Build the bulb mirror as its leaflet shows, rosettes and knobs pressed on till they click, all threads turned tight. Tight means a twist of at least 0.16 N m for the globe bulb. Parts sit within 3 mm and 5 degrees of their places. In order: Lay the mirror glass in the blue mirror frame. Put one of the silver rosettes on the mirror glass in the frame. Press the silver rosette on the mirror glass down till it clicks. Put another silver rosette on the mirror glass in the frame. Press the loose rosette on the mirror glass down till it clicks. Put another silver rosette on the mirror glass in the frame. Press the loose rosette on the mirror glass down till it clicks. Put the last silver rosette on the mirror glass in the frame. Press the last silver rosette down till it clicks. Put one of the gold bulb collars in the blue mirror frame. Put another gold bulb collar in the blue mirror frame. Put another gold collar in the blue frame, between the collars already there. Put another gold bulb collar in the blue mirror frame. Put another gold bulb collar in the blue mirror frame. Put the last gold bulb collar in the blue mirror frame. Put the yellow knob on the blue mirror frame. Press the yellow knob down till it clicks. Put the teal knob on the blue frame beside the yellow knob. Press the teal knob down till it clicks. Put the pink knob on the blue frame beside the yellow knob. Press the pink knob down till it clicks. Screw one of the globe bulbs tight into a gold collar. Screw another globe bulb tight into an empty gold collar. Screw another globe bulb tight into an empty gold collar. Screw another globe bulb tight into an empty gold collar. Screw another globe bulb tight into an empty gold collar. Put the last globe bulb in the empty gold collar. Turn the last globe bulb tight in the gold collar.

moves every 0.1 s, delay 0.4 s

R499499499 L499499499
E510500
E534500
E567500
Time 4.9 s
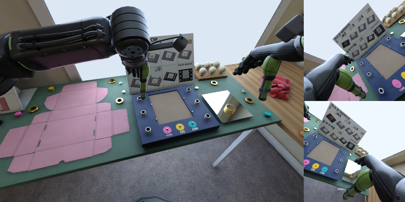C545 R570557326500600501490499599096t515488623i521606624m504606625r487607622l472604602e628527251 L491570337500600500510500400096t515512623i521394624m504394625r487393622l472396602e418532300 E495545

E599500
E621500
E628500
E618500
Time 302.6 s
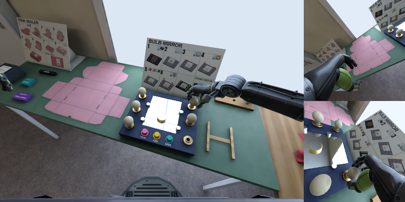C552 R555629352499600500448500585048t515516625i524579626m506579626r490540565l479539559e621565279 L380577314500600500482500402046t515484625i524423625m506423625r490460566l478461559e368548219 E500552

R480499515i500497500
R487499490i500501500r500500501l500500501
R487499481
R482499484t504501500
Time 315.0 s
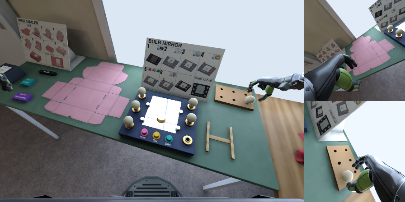C552 R637629365500600500465500594052t515513624i524580625m506581625r490540566l478539560e623566274 L380576314500600500481500402046t515484625i524423625m506423625r490460566l478461559e368548219 E500552

Rt500504500i500496500m500495500r500501500l501500500
Rt500504500m500496500r500501500
Rt500499500i500495500m500496500r500500501
R500499499t500502500i500499500m500499500
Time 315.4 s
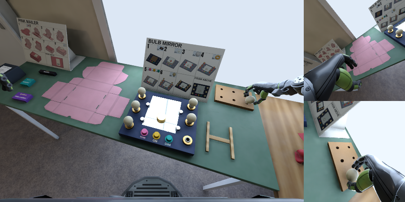C552 R637638365500600500465500594046t515516624i524577625m506578625r490540566l478539560e621569276 L380576314500600500481500402046t515484625i524423625m506423625r490460566l478461559e368548219 E500552

Rt500509499i500498500m500497500r500500498l500500499
Rt501516497i499496499m500495499r500500497l500500497
Rt501517497i499494499m500494498
Rt501516497i499491499m500491498r500500497l501500497
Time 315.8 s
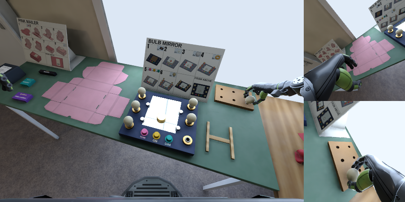C552 R637638365500600500465500594041t515518624i524573625m506574625r490540566l479539560e621570276 L380576314500600500482500402046t515484625i524423625m506423625r490460566l478461559e368548219 E500552

Rr500500497l501501497
hold
R500497499r500500497l500500498
R500491499l500500498
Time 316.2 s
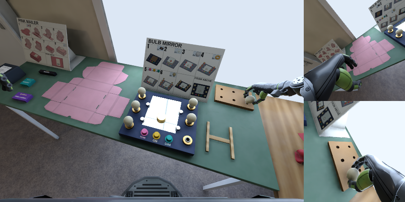C552 R637638365500600500465500594038t515521624i523574625m506575625r490540564l479539557e621570276 L380576314500600500482500402046t515484625i524423625m506423625r490460566l478461559e368548219 E500552

R498483498500498500500r500500497l500500498
R489476493500490500500
R478472487500482500500
R471479482500475501500r499501499l500501499
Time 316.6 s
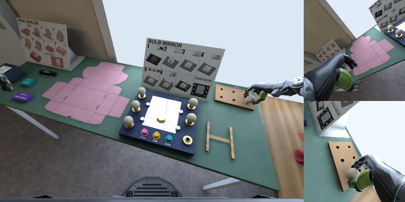C552 R637637365500600500465500594038t515521624i524573626m507574625r491540560l479539554e621569276 L380576314500600500482500402046t515484625i524423625m506423625r490460566l478461559e368548219 E500552

R465489478500470501500
R462494477500468501500
R463494478500467501500r500501499l500501499e501497498
R462494478500467501500e500497500
